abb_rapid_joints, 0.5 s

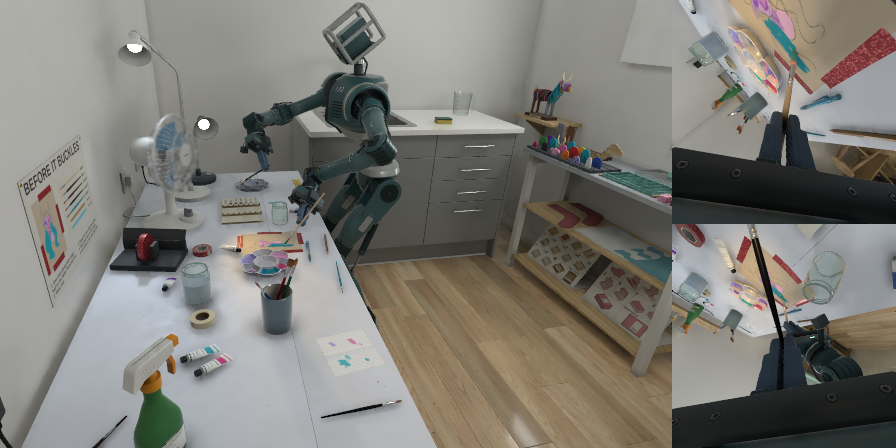R joints 71 -12 -74 57 -83 56 -88, 449 275 205, -14 76 -63, -63 -56 -53, 3. L joints 23 76 -65 120 2 -97 -12, 353 508 79, 34 81 -48, -81 -1 -59, 7. Torso joints 369. Base. Camera 572 1831 685, -23 -88 -42, -97 23 3
T_ROB_R: MoveAbsJ [71.3,-11.9,-73.6,57.0,-83.4,56.2,-88.0], vmax, fine, tool0;
T_ROB_R: g_MoveTo 3.3;
T_ROB_L: MoveAbsJ [23.5,76.2,-65.2,119.6,2.3,-96.9,-12.2], vmax, fine, tool0;
T_ROB_L: g_MoveTo 6.8;
Set_torso [369.2];
Set_base [0.0,0.0,0.0];

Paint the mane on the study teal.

T_ROB_R: MoveAbsJ [71.3,-11.9,-73.6,56.9,-83.4,56.2,-88.0], vmax, fine, tool0;
T_ROB_R: g_MoveTo 0.0;
T_ROB_L: MoveAbsJ [25.8,82.2,-61.9,117.1,8.0,-90.0,-16.7], vmax, fine, tool0;
T_ROB_L: g_MoveTo 0.0;
Set_base [0.1,0.2,0.0];
